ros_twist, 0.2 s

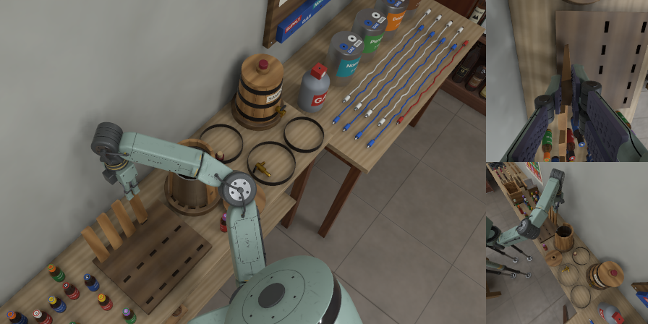R 673 229 199, -11 -7 -99, -85 -51 13, 10. Base. Camera -23 193 1496, 46 -21 -86, -33 -94 6

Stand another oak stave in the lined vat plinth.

twist: {linear: {x: -0.001, y: -0.005, z: 0.014}, angular: {x: 0.00, y: 0.00, z: 0.46}}
gripper: {position: 0.000}
cmd_vel: {linear: {x: 0.000, y: 0.000}, angular: {z: 0.00}}
